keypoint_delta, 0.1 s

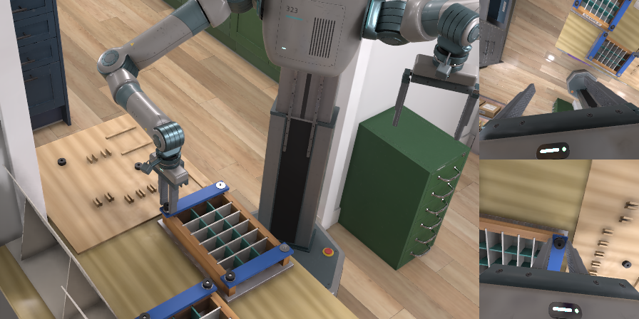R -115 1367 1384, 0 100 0, -64 0 76, 35. L 488 866 1171, 0 100 0, -96 0 28, 128. Base. Camera 2320, 5 65 76, 100 -7 0

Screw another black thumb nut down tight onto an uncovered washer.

R499500500519500532482500467 L500500499500500501500500501 B500500500
